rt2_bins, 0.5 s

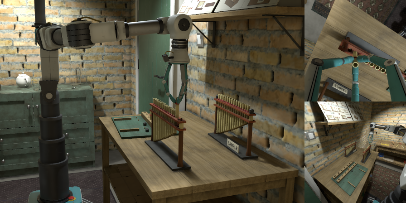R 505 -634 1073, -1 1 -100, -6 100 1, 9, tips 0 -10 199, 9 5 199, -10 6 199. Base. Camera 66 -1854 1333, 26 94 -20, 96 -26 1

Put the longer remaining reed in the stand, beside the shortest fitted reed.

0 128 128 109 128 128 128 255 128 128 128 128 128 128 128 128 128 128 128 128
